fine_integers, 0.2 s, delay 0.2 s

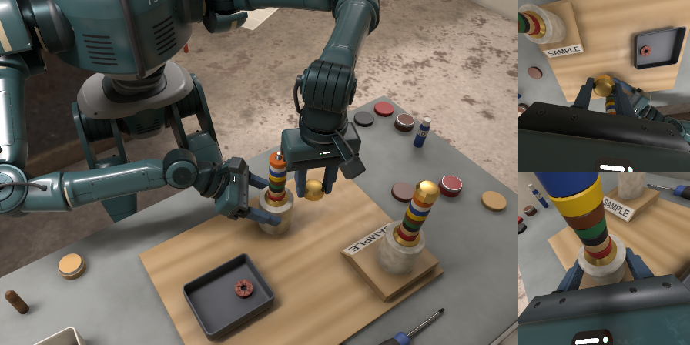R 448 167 70, 34 78 -53, 92 -40 1, 71. L 544 193 221, 1 1 -100, -24 -97 -1, 36. Base. Camera 932 -81 784, -60 27 -75, 40 92 0
44794,16735,6968,-19744,-13032,-10990,7143,54408,19309,22068,-31128,3749,-81,3590,0,0,0

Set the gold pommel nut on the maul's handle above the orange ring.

44802,16752,6969,-19762,-13047,-11010,6158,51594,18712,25260,-30329,-8180,-18,26,-5,-2,1
